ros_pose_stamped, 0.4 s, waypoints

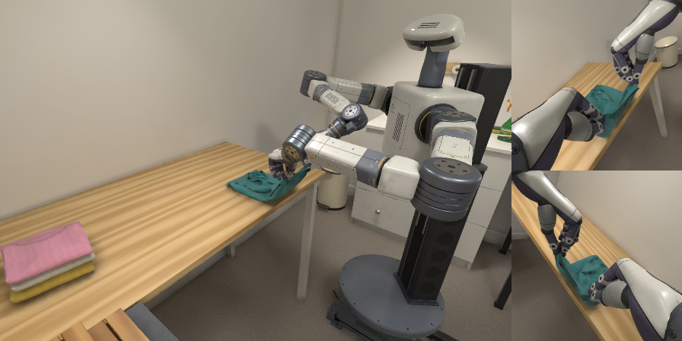R 439 79 909, 23 12 -97, 97 -12 21, 0, tips 15 41 126, 22 48 125, 8 52 127, -13 47 122, -27 49 109. L 513 183 909, -5 -25 -97, -42 88 -21, 0, tips 15 -39 125, 22 -52 126, 4 -47 124, -12 -47 122, -28 -49 109. Base. Camera 557 1024 1315, 6 -90 -42, -100 -7 1
right_pose: {position: {x: 0.4388, y: 0.0792, z: 0.9090}, orientation: {x: 0.738, y: 0.662, z: 0.127, w: 0.030}}
right_gripper: {position: 0.0000}
right_thumb: {thumb_x: 0.0151, thumb_y: 0.0414, thumb_z: 0.1259}
right_index: {index_x: 0.0218, index_y: 0.0482, index_z: 0.1250}
right_middle: {middle_x: 0.0080, middle_y: 0.0519, middle_z: 0.1267}
right_ring: {ring_x: -0.0129, ring_y: 0.0467, ring_z: 0.1219}
right_little: {little_x: -0.0273, little_y: 0.0491, little_z: 0.1088}
left_pose: {position: {x: 0.5128, y: 0.1827, z: 0.9088}, orientation: {x: 0.210, y: -0.969, z: 0.119, w: 0.051}}
left_gripper: {position: 0.0000}
left_thumb: {thumb_x: 0.0148, thumb_y: -0.0394, thumb_z: 0.1253}
left_index: {index_x: 0.0217, index_y: -0.0522, index_z: 0.1262}
left_middle: {middle_x: 0.0043, middle_y: -0.0471, middle_z: 0.1236}
left_ring: {ring_x: -0.0124, ring_y: -0.0469, ring_z: 0.1219}
left_little: {little_x: -0.0275, little_y: -0.0489, little_z: 0.1093}
base: {forward: 0.0000, left: 0.0000, turn_left: 0.000}

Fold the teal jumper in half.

right_pose: {position: {x: 0.4708, y: 0.0551, z: 0.9313}, orientation: {x: 0.740, y: 0.664, z: 0.107, w: -0.001}}
right_thumb: {thumb_x: 0.0194, thumb_y: 0.0821, thumb_z: 0.1052}
right_index: {index_x: 0.0182, index_y: 0.0279, index_z: 0.1150}
right_middle: {middle_x: 0.0050, middle_y: 0.0399, middle_z: 0.1203}
right_ring: {ring_x: -0.0129, ring_y: 0.0470, ring_z: 0.1219}
right_little: {little_x: -0.0271, little_y: 0.0490, little_z: 0.1087}
left_pose: {position: {x: 0.5452, y: 0.1583, z: 0.9307}, orientation: {x: 0.221, y: -0.970, z: 0.083, w: 0.055}}
left_thumb: {thumb_x: 0.0203, thumb_y: -0.0777, thumb_z: 0.1047}
left_index: {index_x: 0.0187, index_y: -0.0288, index_z: 0.1151}
left_middle: {middle_x: 0.0048, middle_y: -0.0412, middle_z: 0.1205}
left_ring: {ring_x: -0.0124, ring_y: -0.0475, ring_z: 0.1218}
left_little: {little_x: -0.0277, little_y: -0.0496, little_z: 0.1093}
